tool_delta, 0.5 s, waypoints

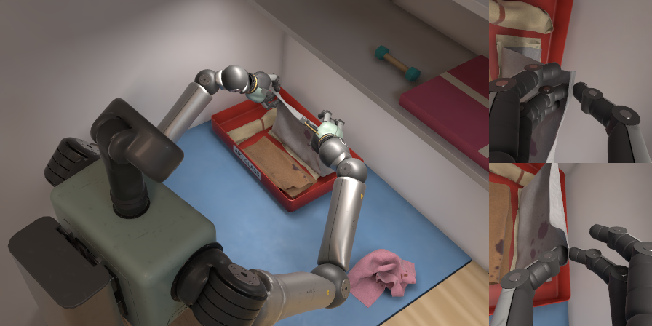R 230 1126 1203, -2 47 88, 58 -72 39, 0, tips 0 -12 146, 23 30 147, 0 5 143, -23 30 147. L 101 1137 1387, 53 65 54, 45 -76 47, 0, tips 0 11 145, 23 -19 146, 0 -6 144, -23 -19 147. Base. Camera 1349, 0 73 69, 100 -1 0

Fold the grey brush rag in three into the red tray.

R499499502500499500500t500504498i500500500m500492496r500501501 L499500502500500500501t500497499i500500500m500507497r500500500 B500500500
